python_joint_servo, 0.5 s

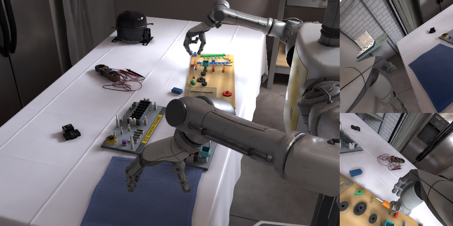R joints -14 70 24 101 75 -65 -3, 471 -688 129, 1 1 -100, 100 2 1, 22, tips 15 32 134, 25 70 135, 7 70 135, -10 44 71. L joints 64 110 -59 131 -100 55 -131, 453 357 257, 0 0 -100, -100 0 0, 104, tips 9 10 133, 25 -112 135, 6 -113 135, -11 -113 131. Torso joints 662. Base. Camera 327 1006 875, 13 -83 -54, -99 -15 -1
right.servo_j([-0.252, 1.223, 0.423, 1.765, 1.310, -1.136, -0.048])
right.gripper.move(0.022)
right.move_thumb(0.015, 0.032, 0.134)
right.move_index(0.025, 0.070, 0.135)
right.move_middle(0.007, 0.070, 0.135)
right.move_ring(-0.010, 0.044, 0.071)
left.servo_j([1.117, 1.912, -1.024, 2.288, -1.737, 0.962, -2.289])
left.gripper.move(0.104)
left.move_thumb(0.009, 0.010, 0.133)
left.move_index(0.025, -0.112, 0.135)
left.move_middle(0.006, -0.113, 0.135)
left.move_ring(-0.011, -0.113, 0.131)
torso.move(0.662)
base.move(0.000, 0.000, 0.000)

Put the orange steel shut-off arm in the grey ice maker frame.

right.servo_j([-0.248, 1.188, 0.378, 1.738, 1.278, -1.099, -0.080])
right.move_thumb(0.016, 0.031, 0.134)
right.move_middle(0.007, 0.070, 0.136)
left.servo_j([1.118, 1.912, -1.024, 2.288, -1.737, 0.962, -2.288])
